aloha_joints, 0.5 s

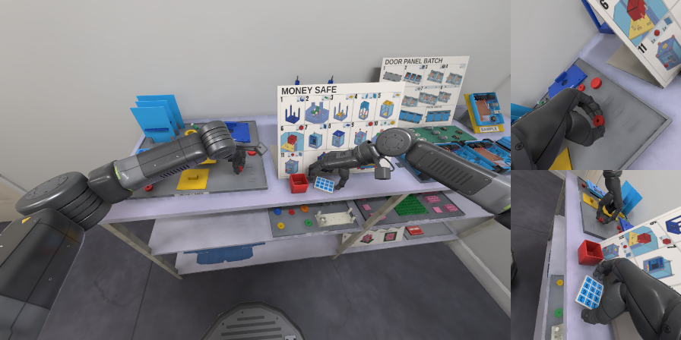R joints 79 66 -71 99 103 -59 -34, 504 -271 22, -1 2 -100, 49 87 1, 69, tips 15 5 124, 24 88 125, 6 88 125, -10 41 65, -22 39 59. L joints 84 22 -76 94 46 -78 57, 580 17 31, 0 0 -100, -97 23 0, 16, tips 15 -31 124, 24 -62 125, 6 -62 125, -9 -40 60, -21 -39 54. Torso joints 188. Base. Head -4 38. Camera 157 -8 470, 68 -5 -73, -7 -100 1
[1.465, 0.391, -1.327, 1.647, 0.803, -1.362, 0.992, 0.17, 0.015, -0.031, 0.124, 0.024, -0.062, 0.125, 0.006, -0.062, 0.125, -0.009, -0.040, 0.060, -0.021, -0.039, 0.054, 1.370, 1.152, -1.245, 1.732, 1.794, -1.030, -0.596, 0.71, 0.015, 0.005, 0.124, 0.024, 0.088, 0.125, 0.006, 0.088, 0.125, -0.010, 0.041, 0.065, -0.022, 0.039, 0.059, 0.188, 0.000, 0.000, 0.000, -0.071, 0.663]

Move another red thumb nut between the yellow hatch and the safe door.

[1.527, 0.381, -1.279, 1.648, 0.866, -1.429, 0.964, 0.01, 0.016, -0.044, 0.120, 0.023, -0.055, 0.123, 0.005, -0.055, 0.122, -0.010, -0.041, 0.057, -0.021, -0.040, 0.053, 1.435, 1.152, -1.201, 1.737, 1.816, -1.121, -0.556, 0.71, 0.015, 0.005, 0.124, 0.024, 0.088, 0.125, 0.006, 0.088, 0.125, -0.010, 0.041, 0.066, -0.021, 0.039, 0.059, 0.188, 0.000, 0.000, 0.000, -0.069, 0.661]
